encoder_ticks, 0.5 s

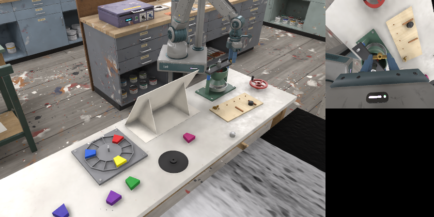R joints -32 18 29 112 -12 52 -44, 312 364 236, 2 0 -100, 94 34 2, 41. Torso joints 541. Base. Camera 1891 158 952, -81 -12 -58, -14 99 0
1688,2252,2373,3321,1913,2643,1551,41,541,0,0,2048

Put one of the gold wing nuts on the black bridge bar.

1628,2189,2360,3397,1954,2624,1805,31,541,0,0,2048
